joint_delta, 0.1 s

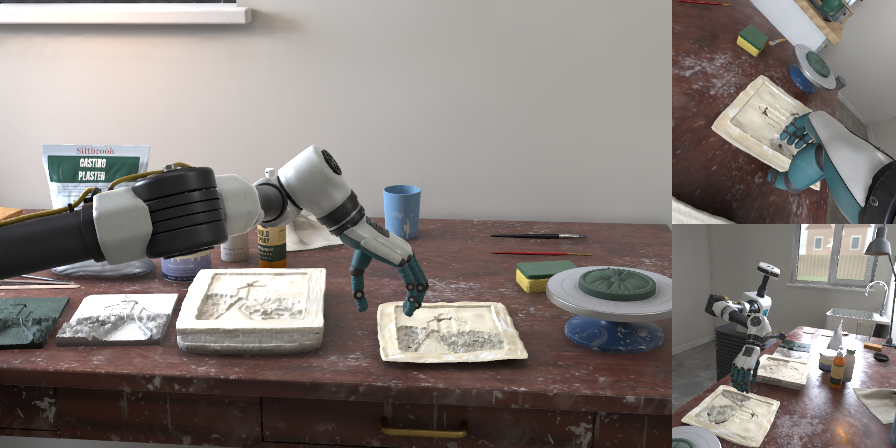R joints 4 104 84 68 -71 89, 471 -716 49, 0 1 -100, 11 -99 -1, 50, tips 15 14 124, 21 80 126, 4 80 125, -12 80 122, -27 82 109. Torso joints 102. Camera -953 -826 601, 95 12 -29, 12 -99 -1

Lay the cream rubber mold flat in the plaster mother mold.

R484494502489511513499t500500500i500500499m500500500r500500500
